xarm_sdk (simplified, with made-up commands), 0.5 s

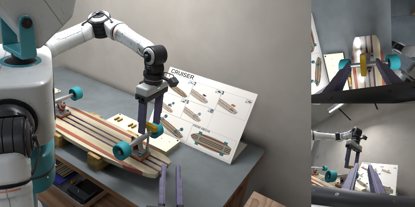R 449 -179 190, 28 88 37, 95 -30 0, 30. L 459 71 190, 0 0 -100, -78 -62 0, 80. Base. Camera 151 -827 748, 30 84 -44, 95 -30 8
right.set_servo_cartesian([449.1, -178.8, 189.9, -0.6, -68.0, -107.0])
right.set_gripper_position(197)
left.set_servo_cartesian([458.9, 71.2, 189.8, 180.0, -0.1, -51.3])
left.set_gripper_position(534)
base.move(0.0, 0.0, 0.0)

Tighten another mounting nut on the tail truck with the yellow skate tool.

right.set_servo_cartesian([449.0, -178.7, 190.0, -0.6, -67.9, -107.0])
left.set_servo_cartesian([458.8, 71.5, 190.5, 179.6, -0.3, 10.7])
base.move(-0.1, 0.0, 0.0)
